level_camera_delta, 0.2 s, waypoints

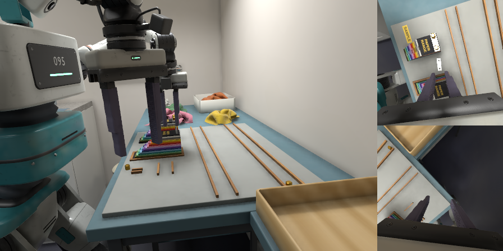R -101 135 409, 0 100 0, -72 0 -69, 68. L -73 188 774, -1 100 8, 100 1 -4, 30. Base. Camera 294, -2 26 97, 100 7 0

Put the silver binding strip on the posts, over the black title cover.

R500500500500500500500 L500535521492504500501 B500500500
